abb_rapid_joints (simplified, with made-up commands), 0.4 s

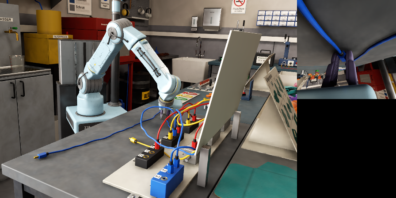R joints -11 41 20 99 -11 74 -159, 452 252 15, -47 16 -87, -32 -95 -1, 15. Torso joints 457. Camera 1506 -349 393, -87 43 -24, 43 90 4
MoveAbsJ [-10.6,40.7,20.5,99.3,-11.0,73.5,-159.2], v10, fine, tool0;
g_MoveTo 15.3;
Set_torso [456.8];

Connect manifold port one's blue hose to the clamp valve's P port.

MoveAbsJ [-13.1,32.9,19.7,97.7,-19.1,74.9,-158.6], v200, fine, tool0;
g_MoveTo 0.4;
